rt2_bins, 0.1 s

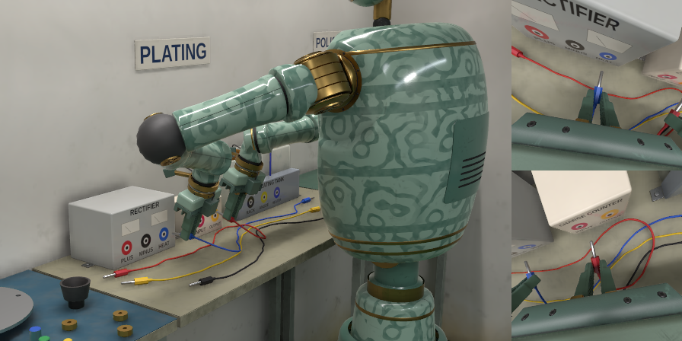R 428 68 73, 31 12 -94, -2 -99 -14, 13. L 425 225 63, 38 -3 -92, 11 -99 8, 13. Base. Camera -688 1380 578, 60 -76 -22, -78 -62 1

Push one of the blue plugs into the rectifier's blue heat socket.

0 132 131 124 127 128 131 255 132 129 126 128 127 127 255 128 128 128
